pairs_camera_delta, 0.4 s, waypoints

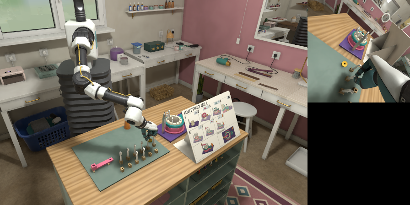R -30 198 1197, -2 87 50, 78 -30 54, 0, tips 15 36 125, 17 51 125, 6 44 68, -9 40 60, -21 39 54. Base. Camera 1672, 2 -86 -51

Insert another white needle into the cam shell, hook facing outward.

position x=+6 y=-31 z=-14 rotation rx=+0.0 ry=+0.5 rz=+0.3 thumb thumb_x=+1 thumb_y=+10 thumb_z=-3 index index_x=+1 index_y=-4 index_z=-3 middle middle_x=+0 middle_y=+0 middle_z=-5 ring ring_x=+0 ring_y=+1 ring_z=-3 little little_x=+0 little_y=+1 little_z=-2 | base forward=+0 left=+0 turn_left=+0.0
